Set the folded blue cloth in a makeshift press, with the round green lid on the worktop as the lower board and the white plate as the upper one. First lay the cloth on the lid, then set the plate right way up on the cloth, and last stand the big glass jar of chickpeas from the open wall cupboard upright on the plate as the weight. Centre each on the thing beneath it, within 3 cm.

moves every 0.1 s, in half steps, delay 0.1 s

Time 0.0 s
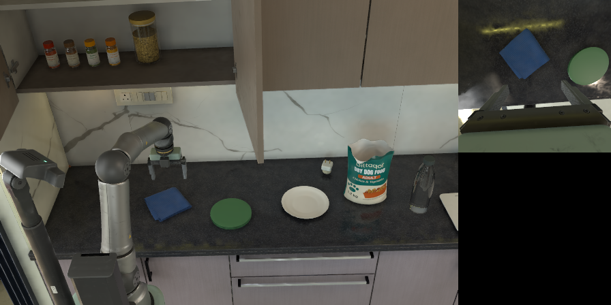C538 R428818623500600500600500499110e405734539

hold
R498504501500496500500
R492512506500492500500
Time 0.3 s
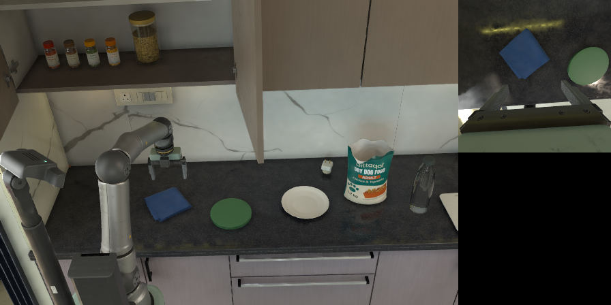C538 R428819623500600500600500500110e405734539

R485524510500484500500
R480532513500476500500
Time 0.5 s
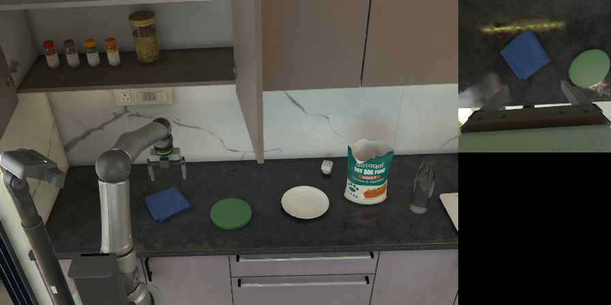C538 R426821624500600500600500506110e406735541

R477538515500472500500
R472546517500468500500
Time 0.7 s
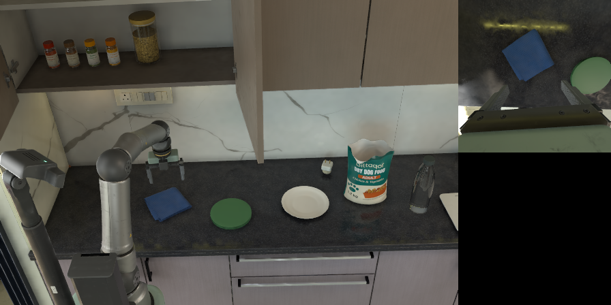C538 R424825626500600500599500516110e406736543

R470550519500466500500
R472552519500466500500
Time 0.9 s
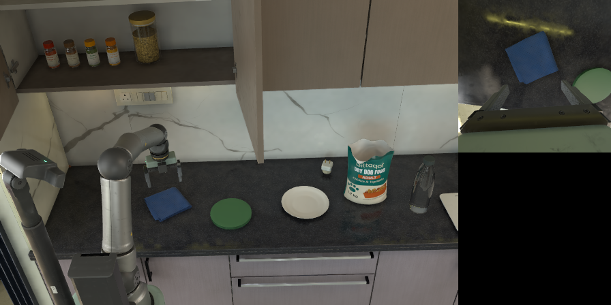C538 R420831628500600500596500529110e406737546

R474552518500468500500
R477550515500472500500
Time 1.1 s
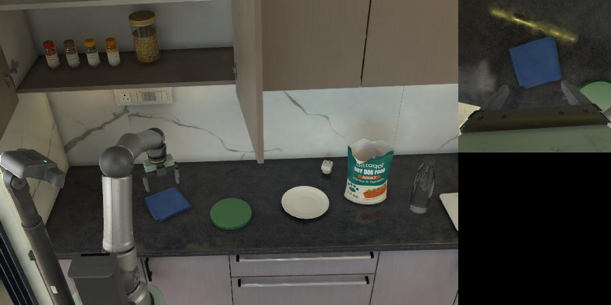C538 R418835629500600500592500539110e406737548

R482544512502480501500
R490534508502488501500
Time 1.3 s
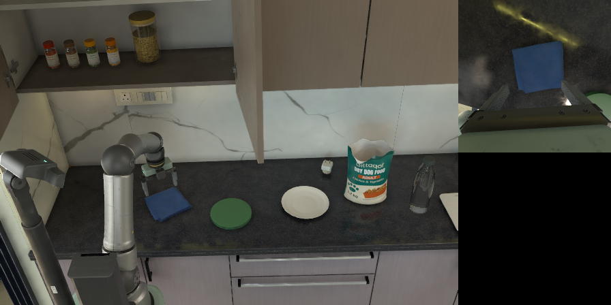C538 R415842631500600500587500549110e406739553

R495520503500494500500
hold
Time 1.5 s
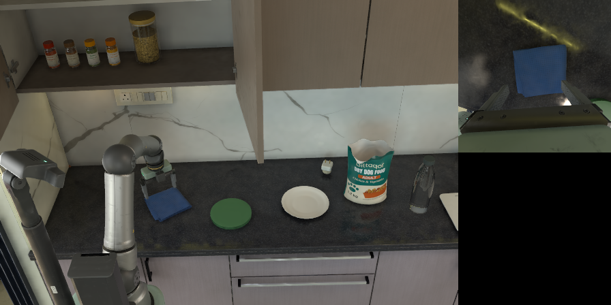C538 R415845632500600500586500551110e407740554

R500500500
hold
hold
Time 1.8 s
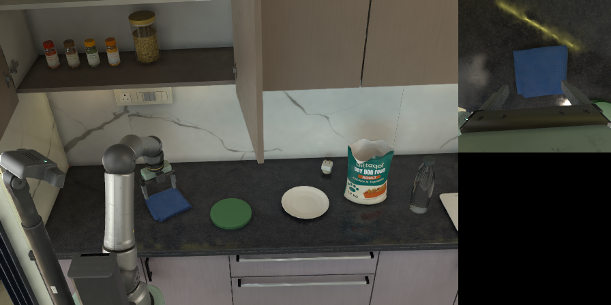C538 R415845632500600500586500551110e407740554

R498510499
R495526496500502500500
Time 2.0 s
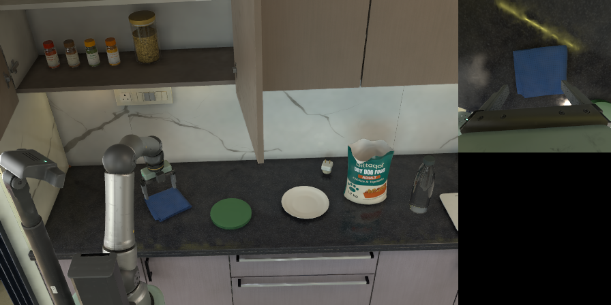C538 R415845632500600500586500551110e407740554

R491544495500504500500
R491560495500504500500
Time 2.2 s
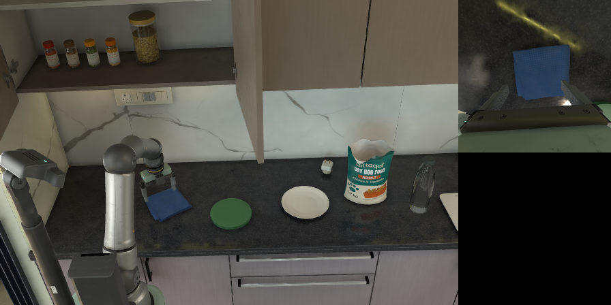C538 R414849631500600500587500550110e407741555

R493562496
R497550497
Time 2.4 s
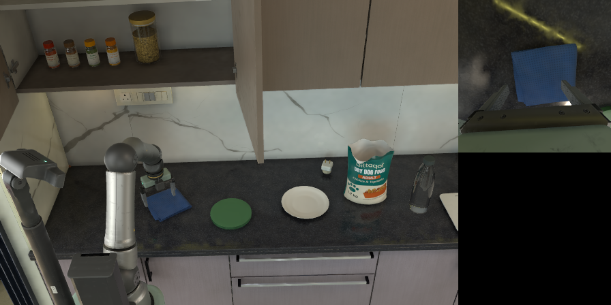C538 R413857631500600500587500549110e407743560

R498538499
R500528500
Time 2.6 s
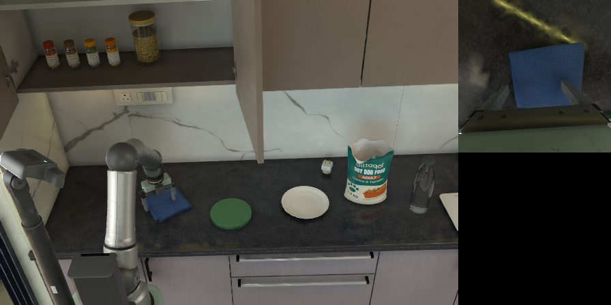C538 R413862631500600500587500549110e407744562

R500516500
hold
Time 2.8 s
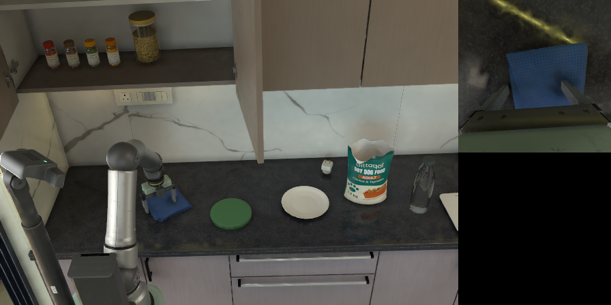C538 R413863631501600501587499549110e407745562

hold
R501508498497500503480
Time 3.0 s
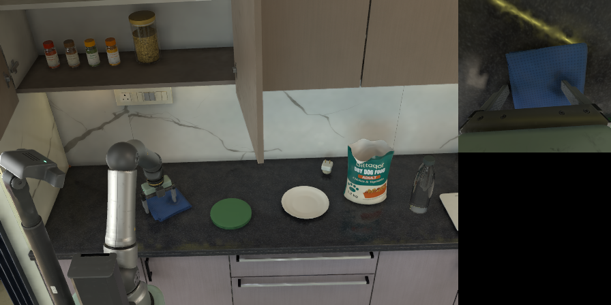C538 R413863631501600501587498549110e407744562

R507508504
R514508508497500503460
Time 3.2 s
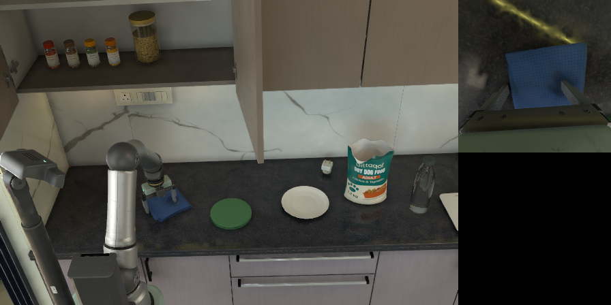C538 R414863631501600501587499549109e407745563

R518508509
R520508510499502504490
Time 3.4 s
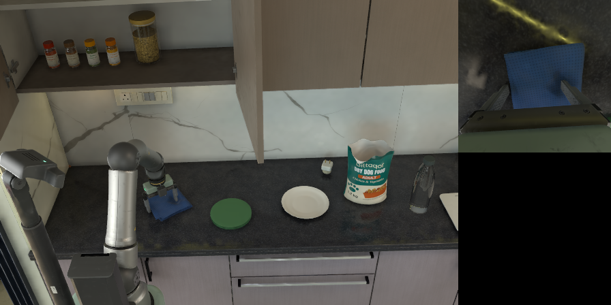C538 R415863632501600501587498549092e408745564

R520510510499502504490
R520508510497500503490
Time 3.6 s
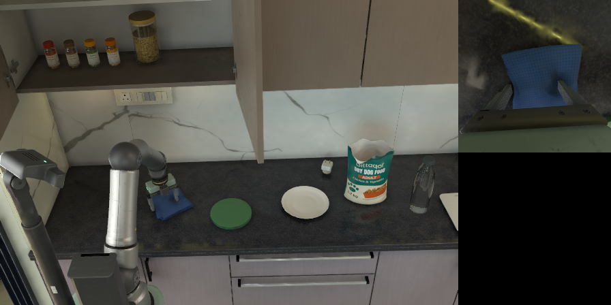C538 R418863633501600501587498549082e409746564

R522508510497500503490
R520510510498500501490
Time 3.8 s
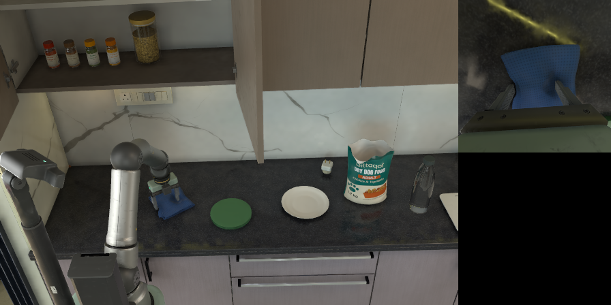C538 R420863635501600501587499549083e410746565

R522510510498500501490
R520508510497500503490
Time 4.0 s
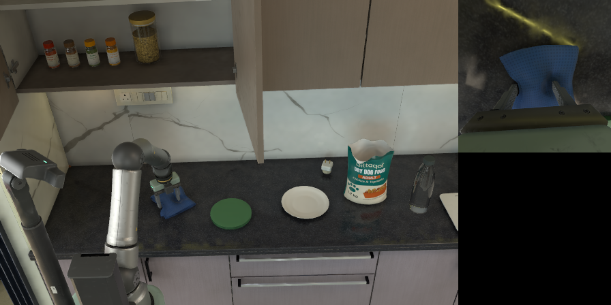C538 R421863636501600501587498549074e410747566

R515510506497500503490
R506510502499500502490
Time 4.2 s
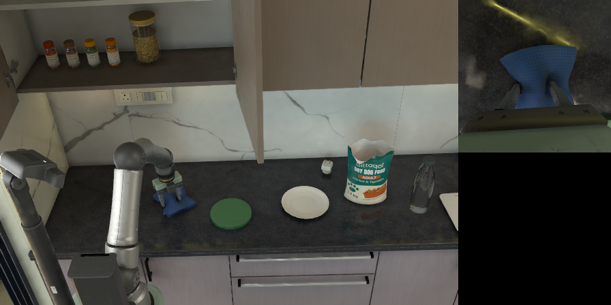C538 R423863637501600500587499549062e411748566

R504510499499500502490
R504510499498500501490
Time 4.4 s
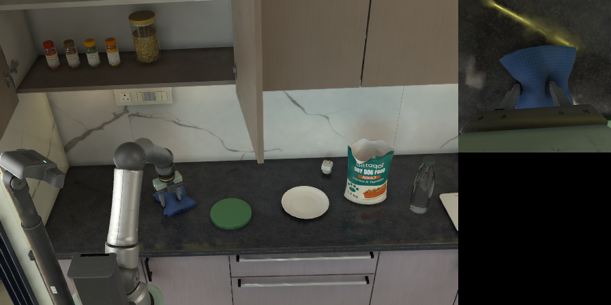C538 R424863637501600501587499549052e412748566

R500510500498500501490
R500510500498500501490
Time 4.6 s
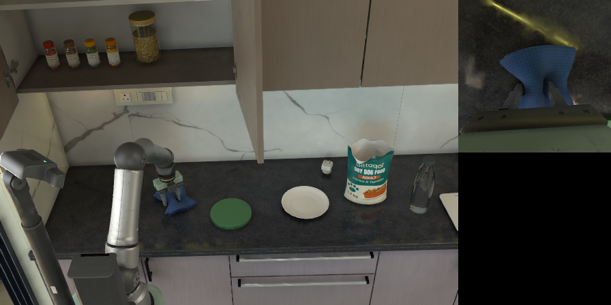C538 R424863637501600501587498549042e412748567

R501508498497500503490
R499508498497500503490
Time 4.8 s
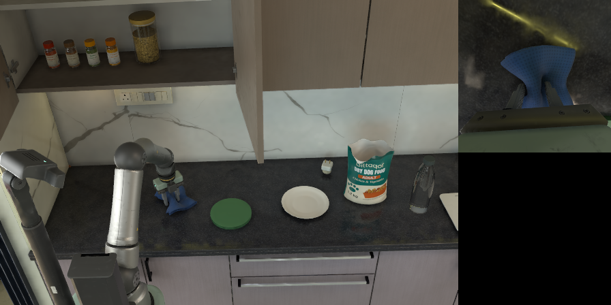C538 R424863637501600501587499549033e412748567

R499510498499500502490
R499510498499500502490
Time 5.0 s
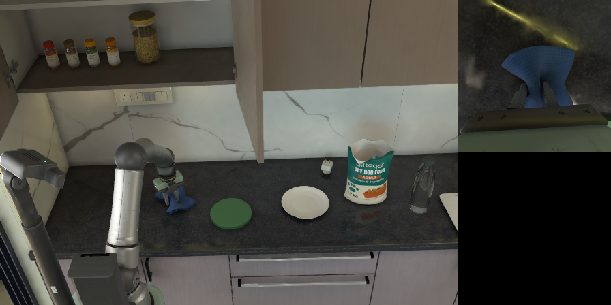C538 R424863637501600501587499549025e412748567

R497508497498500501490
R497508497497500503490
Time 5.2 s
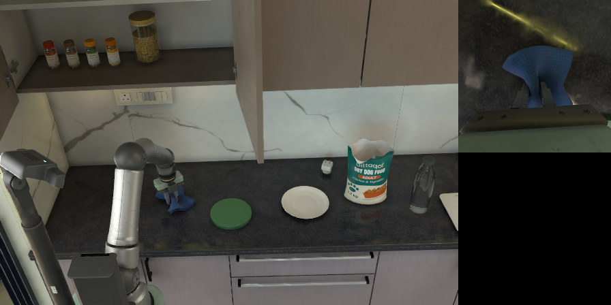C538 R424863637501600501587498549017e412748566

R497510497497500503491
R497510497498500501491
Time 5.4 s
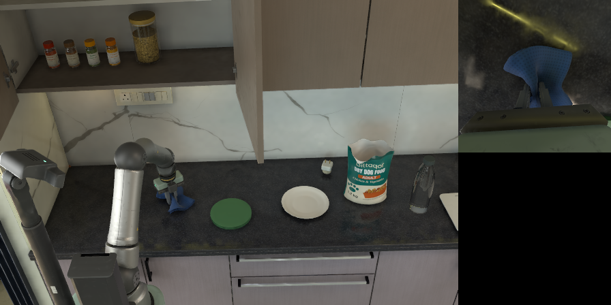C538 R424863637501600501587499549013e412748566

R495510496498500501493
R497506497497500503494
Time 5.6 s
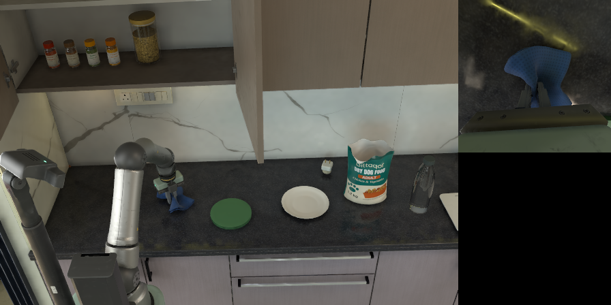C538 R424863637501600501587498549010e412748567

R499492496497500503495
R504474493498498501495
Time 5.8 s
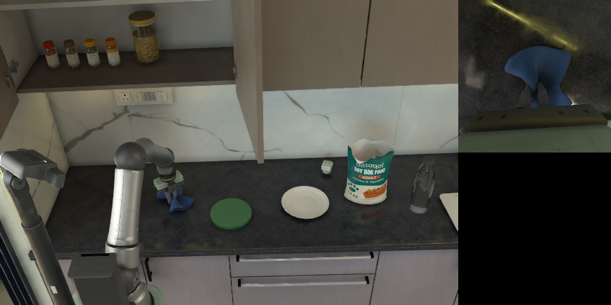C538 R424862637501600500587499549010e412747566

R522450489499494502495
R542434484499488502500
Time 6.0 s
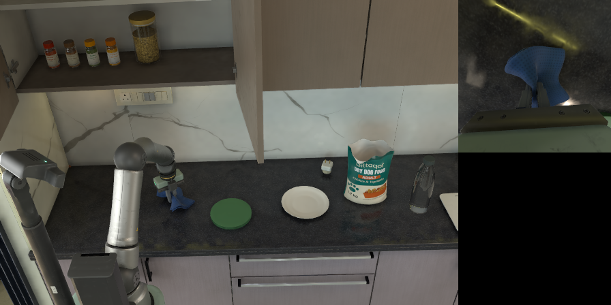C538 R425858636500600500586500550010e412747565

R565436474500482500500
R581444468500478500500
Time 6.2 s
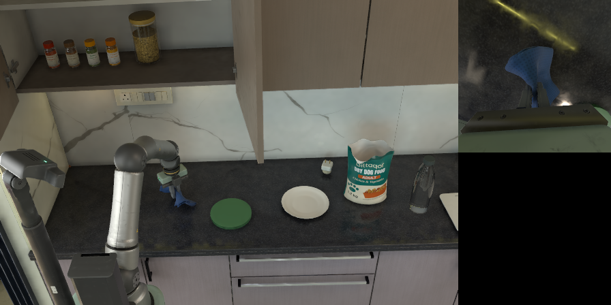C538 R433849633500600500582500557010e414743558

R590454464500476500500
R595464464500474500500
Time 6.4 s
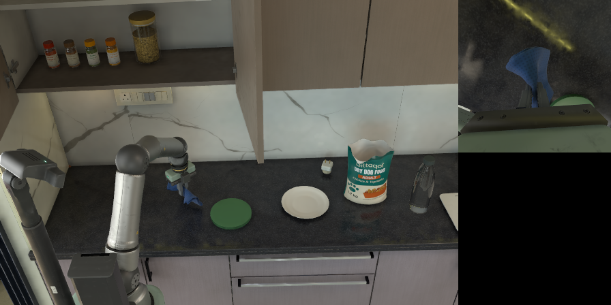C538 R440845630500600500578500562010e416742556

R597474462498472499500
R600482461498472499500
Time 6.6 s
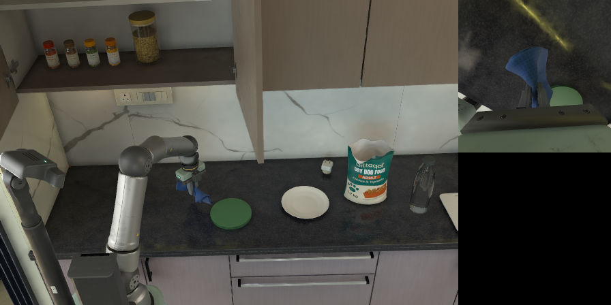C538 R454841625500600500569500572010e421741552

R600490461500472500500
R600498461501472498500
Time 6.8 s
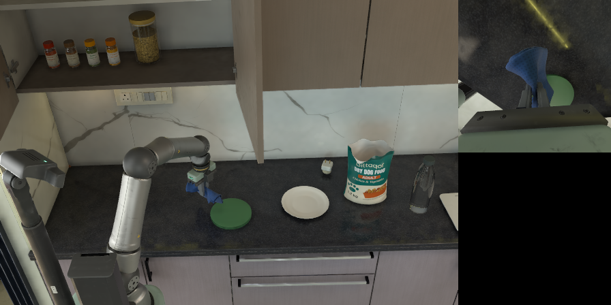C538 R465840620499600500561501579010e425742550

R588508466501476498500
R572516472500480500500
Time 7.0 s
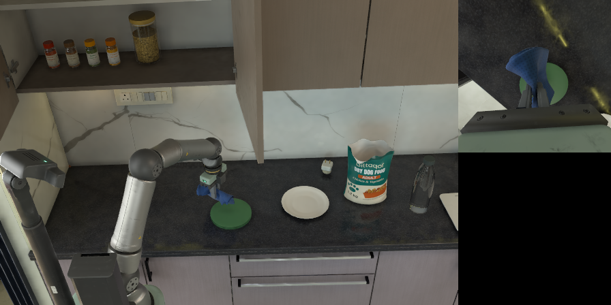C538 R473840617500600500555500584010e427742550

R551520481500486500500
R528522489500492500500
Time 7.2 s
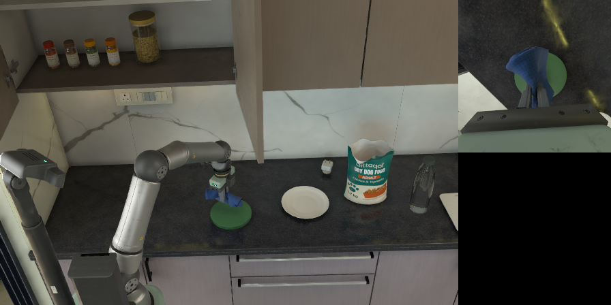C538 R481843614499600500548500588010e432744550

R511514497501496498500
hold
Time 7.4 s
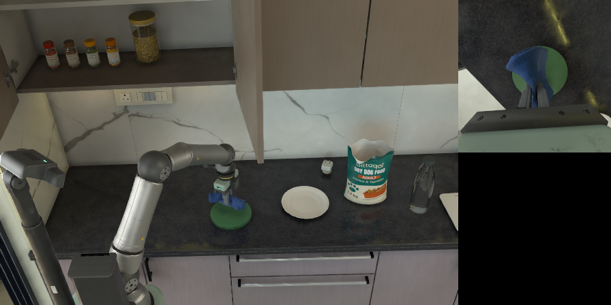C538 R483844614500600500547500588010e433745550

hold
hold
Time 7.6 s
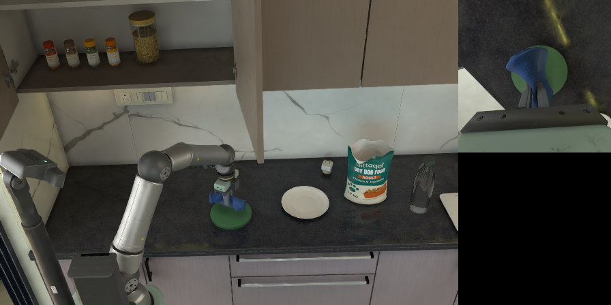C538 R483844614500600500546500589010e433745550

hold
hold
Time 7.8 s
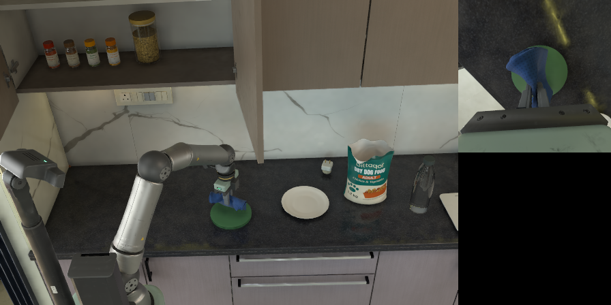C538 R483844614500600500547500589010e433745550

hold
hold
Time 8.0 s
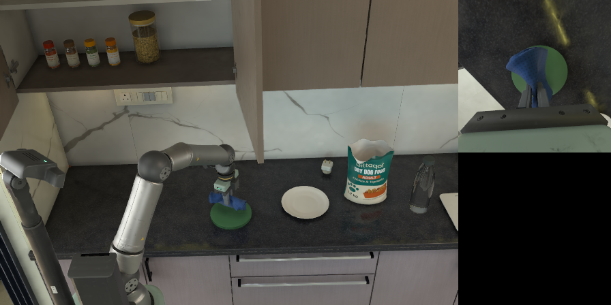C538 R483844614500600500547500589010e433745550

hold
R502516499
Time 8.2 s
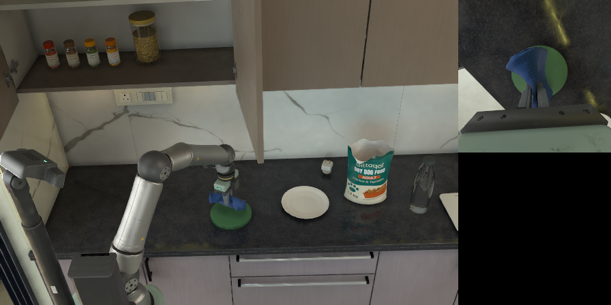C538 R483844614500600500547500588010e433745550

R502530499
R502538499
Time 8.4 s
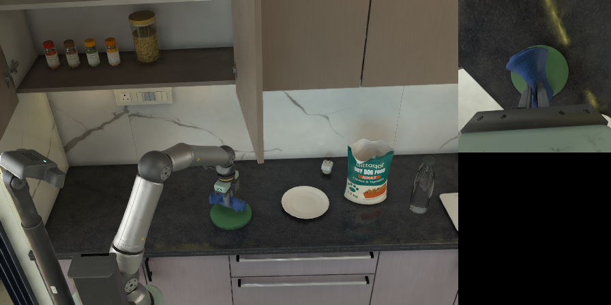C538 R483847613500600500547500588010e433745550

R501538498
R502534501
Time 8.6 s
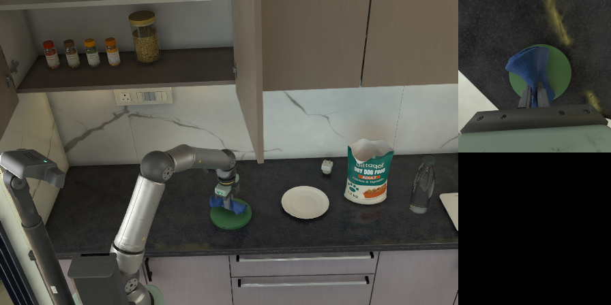C538 R483852613500600500547500589010e435747552

R502528501500500500540
R500516500500500500540
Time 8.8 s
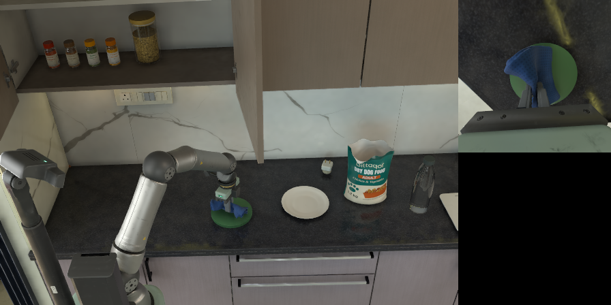C538 R483855613500600500547500589032e436748553

R500504500500500500540
R500500500500500500540
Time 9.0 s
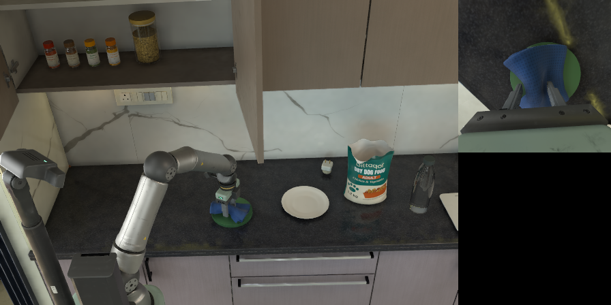C538 R483856613500600500547500589072e437748553

R500500500500500500538
hold
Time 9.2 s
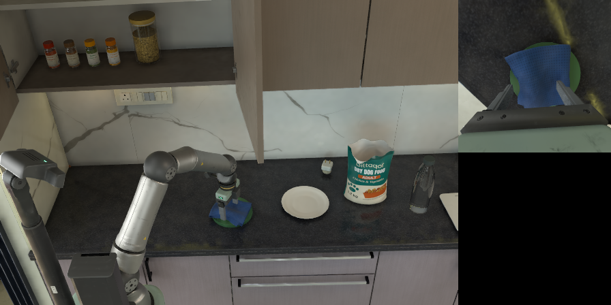C538 R483856613500600500547500589104e437748553

hold
hold
R494488490
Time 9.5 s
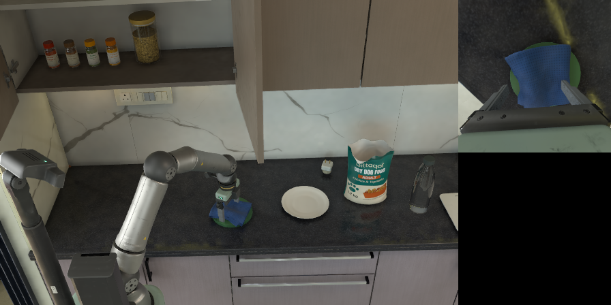C538 R483856613500600500547500589110e436748553

R491474481
R492456477503502497500
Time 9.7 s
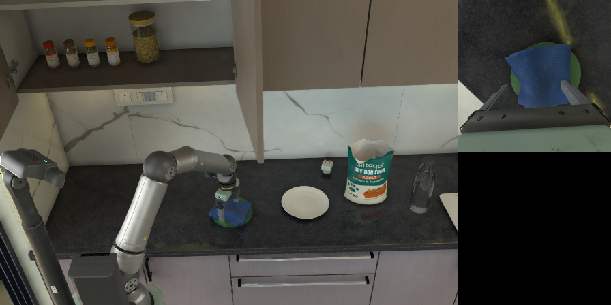C538 R483854612500600500547500589110e435746551

R496446478506506493500
R506448485509510490500
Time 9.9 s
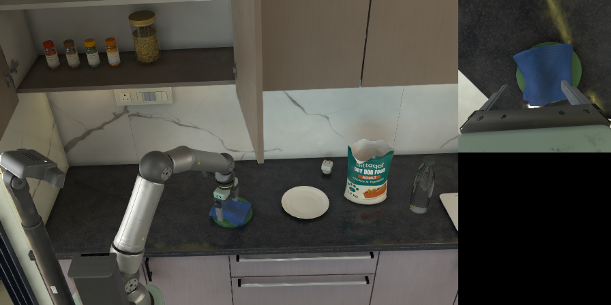C538 R482849609502600502548498588110e431743547

R519462493512514485496
R526478497516516479500
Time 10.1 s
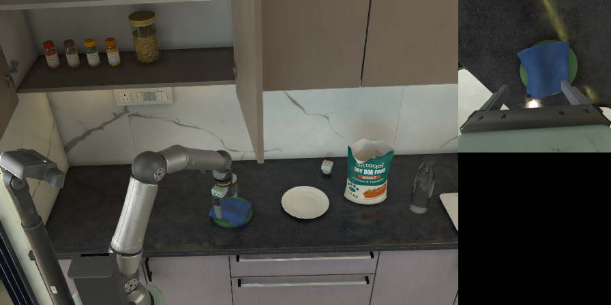C538 R483843608507600505551492585107e428740543

R528488495516518478483
R535496495517518476500
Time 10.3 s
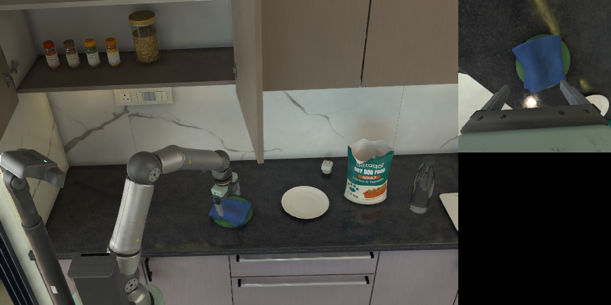C538 R486841608516598511556482581092e425739541

R538500496517518476483
R543504495518516474500
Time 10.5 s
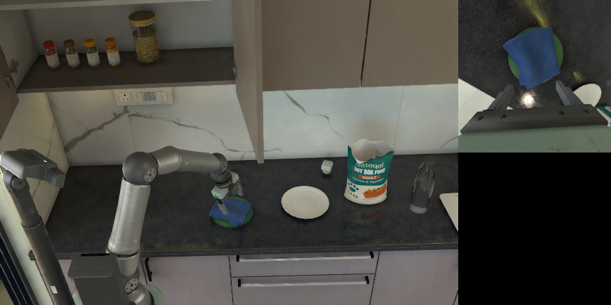C538 R490841607526595516559471575075e423738540

R547506494518514474481
R552506493519512474500
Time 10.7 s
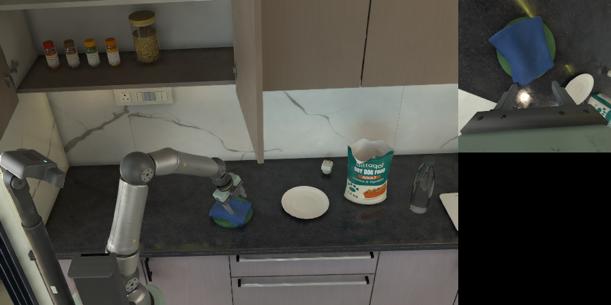C538 R494841607533592519560463571072e422738540

R558508493521510475479
R564510494523508475500
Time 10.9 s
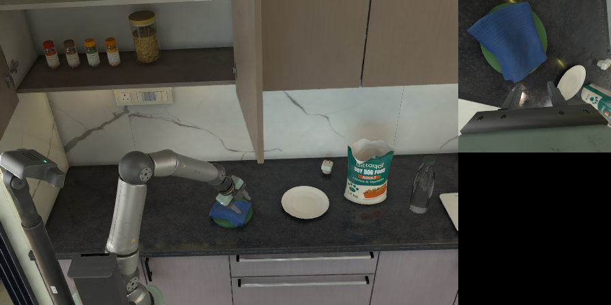C538 R500842606543587524559452565053e422738541

R570510494523504475490
R575510498525502476500
